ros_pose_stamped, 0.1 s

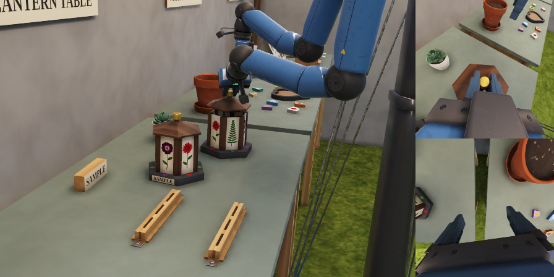R 408 -490 215, 5 -4 -100, 9 -99 5, 94. L 412 -154 204, 21 -77 -60, -96 -26 0, 23. Base. Camera 279 1402 538, 12 -94 -30, -99 -14 4
right_pose: {position: {x: 0.4083, y: -0.4898, z: 0.2152}, orientation: {x: 0.998, y: 0.046, z: 0.025, w: 0.023}}
right_gripper: {position: 0.0940}
left_pose: {position: {x: 0.4123, y: -0.1540, z: 0.2038}, orientation: {x: 0.712, y: -0.542, z: 0.353, w: 0.272}}
left_gripper: {position: 0.0227}
base: {forward: 0.0000, left: 0.0000, turn_left: 0.000}

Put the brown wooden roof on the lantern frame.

right_pose: {position: {x: 0.4082, y: -0.4898, z: 0.2153}, orientation: {x: 0.998, y: 0.046, z: 0.025, w: 0.023}}
left_pose: {position: {x: 0.4129, y: -0.1550, z: 0.2015}, orientation: {x: 0.712, y: -0.542, z: 0.354, w: 0.272}}
left_gripper: {position: 0.0003}
